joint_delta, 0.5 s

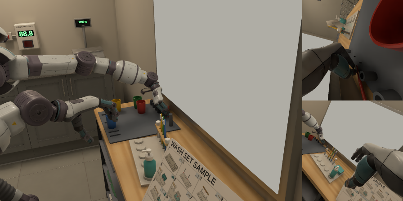R joints -33 77 71 132 94 -37 -2, 567 -374 348, 39 25 -89, 76 46 46, 85, tips 21 5 153, 33 111 155, 9 111 154. L joints 110 35 -121 35 -5 63 34, 956 374 35, 54 -20 -82, 24 97 -8, 0, tips 21 -44 153, 25 -70 154, 9 -54 86. Torso joints 438. Base. Camera 613 -1239 762, 14 92 -36, 98 -17 -5

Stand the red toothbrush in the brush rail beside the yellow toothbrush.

R500501500499500500500499t500500500i500500500m500501500 L495491503490490544473500t501494498i500505498m500499495 B500500500
